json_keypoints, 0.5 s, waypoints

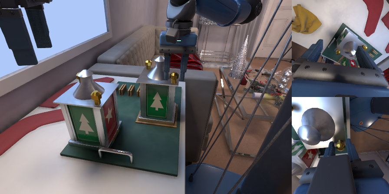R 327 -58 977, 0 0 -100, -98 20 0, 36. L 630 73 1097, 3 -2 -100, 18 -98 3, 94. Base. Camera 439 402 1179, -5 -86 -51, -100 6 0
{"right": {"points": [326.9, -57.4, 1096.7, 354.4, -63.2, 976.8, 299.9, -52.3, 976.7]}, "left": {"points": [625.9, 75.8, 1216.4, 640.1, 16.9, 1098.2, 619.8, 129.1, 1094.9]}, "base": [0.0, 0.0, 0.000]}

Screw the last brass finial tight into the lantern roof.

{"right": {"points": [326.8, -58.3, 1096.9, 345.9, -37.7, 977.0, 308.5, -78.8, 976.8]}, "left": {"points": [625.8, 76.1, 1215.7, 640.3, 17.4, 1097.4, 620.0, 129.5, 1094.2]}, "base": [0.3, -0.1, 0.000]}
